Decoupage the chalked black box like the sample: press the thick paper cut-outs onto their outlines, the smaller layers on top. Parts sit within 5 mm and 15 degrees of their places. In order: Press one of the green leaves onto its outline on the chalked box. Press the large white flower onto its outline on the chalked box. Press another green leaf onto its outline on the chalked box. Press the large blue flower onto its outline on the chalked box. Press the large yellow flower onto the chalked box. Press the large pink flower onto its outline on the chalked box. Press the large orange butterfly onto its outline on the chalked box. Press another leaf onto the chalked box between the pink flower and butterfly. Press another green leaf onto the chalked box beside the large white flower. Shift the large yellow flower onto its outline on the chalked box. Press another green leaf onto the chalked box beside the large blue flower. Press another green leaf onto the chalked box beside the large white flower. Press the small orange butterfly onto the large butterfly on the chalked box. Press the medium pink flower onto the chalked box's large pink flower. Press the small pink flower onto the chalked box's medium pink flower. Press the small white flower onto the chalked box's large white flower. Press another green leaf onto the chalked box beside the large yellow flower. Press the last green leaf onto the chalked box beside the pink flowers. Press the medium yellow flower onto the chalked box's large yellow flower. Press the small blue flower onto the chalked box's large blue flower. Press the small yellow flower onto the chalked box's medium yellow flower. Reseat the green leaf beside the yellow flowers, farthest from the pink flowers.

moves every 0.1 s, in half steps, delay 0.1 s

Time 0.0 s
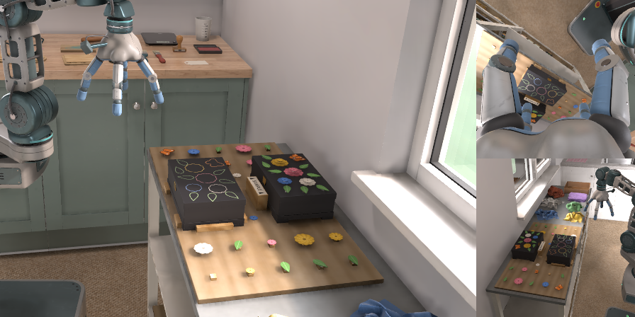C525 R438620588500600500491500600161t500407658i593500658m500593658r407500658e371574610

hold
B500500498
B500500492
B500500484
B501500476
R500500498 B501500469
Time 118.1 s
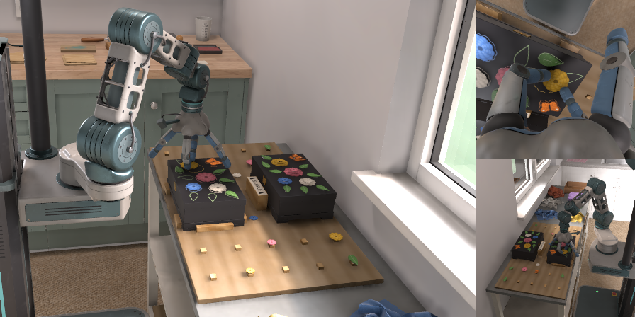C525 R478683636500600500514500599031t500475655i611500648m500525655r390500649e448579584

R511472492500490500500i497500502r507500504
R518476485500486500500
R518486485500488500500i502500499
R512496490500494500500r504500502
hold
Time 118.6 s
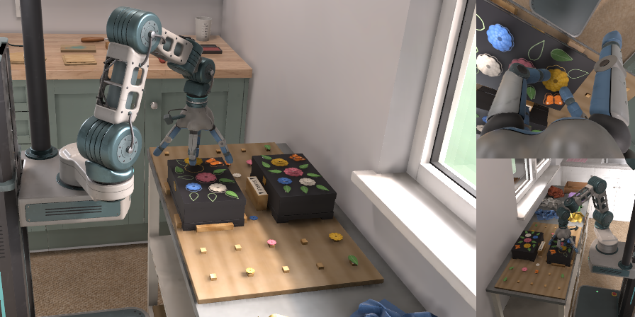C525 R482678634500600500505500600031t500474656i608500651m500524655r398500654e447578581

R502500500i501500499r504500502
hold
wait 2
R498512502
R498524502
R500526502
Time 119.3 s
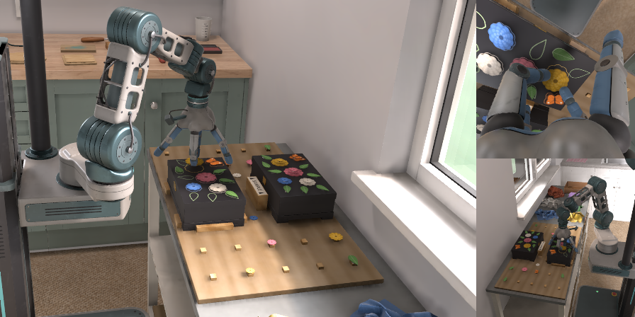C525 R482679633500600500504500600031t500474656i609500650m500524655r401500655e448578581

R500520502
R500510500
hold
hold
R500502500
R500504500
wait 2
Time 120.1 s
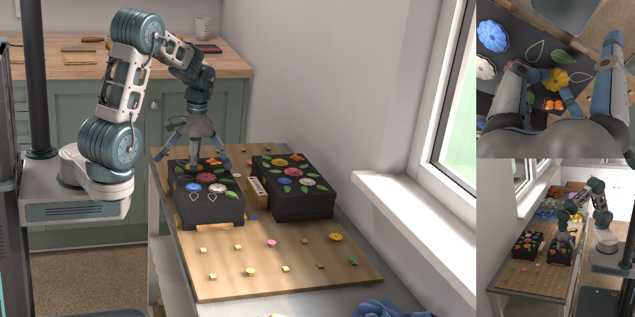C525 R482683634500600500504500600031t500474655i609500650m500524655r402500655e449579583

hold
Rt500501500m500499499
Rt500499500i502500498m500501500r498500499
Rt500498501i504500497m500502501r495500497
Ri506500496m500503501r491500495
Rt500497502i506500495r490500494
Ri505500496m500504502r491500495
Rt500496502i505500496m500505502r491500494
Rt500493501i506500495m500508502r489500492
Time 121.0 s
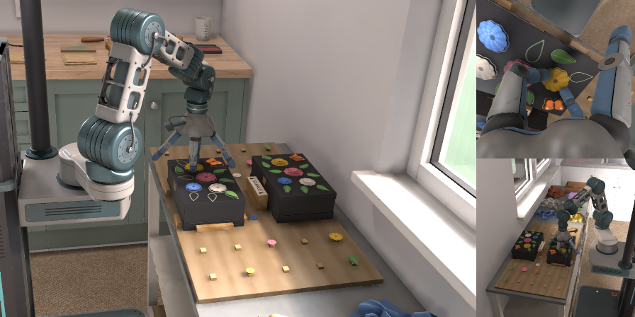C525 R482683634500600500504500600032t500474656i616500645m500525655r390500649e449579583

Rt500492501i506500495m500509502r487500490
Rt500492502i505500495m500509503
R500504498t500492502i504500496m500506501
Rt500492501m500507501
Rt500492501m500507501r499500499
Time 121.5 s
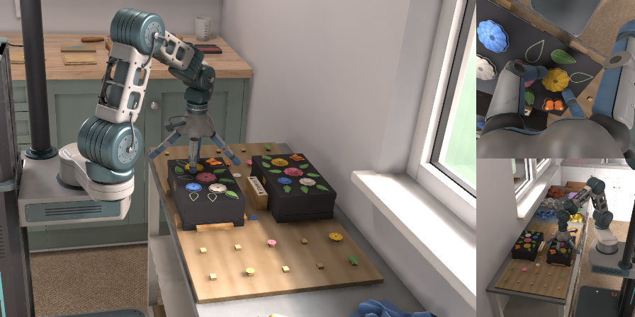C525 R482683634500600500504500600047t500466657i623500639m500533657r376500639e449579583

Rt500493501m500507501
hold
Rm500505501
R500494498t500498500m500501500
R499486492t500501500i499500501m500499500r501500501
R500484474498500498500
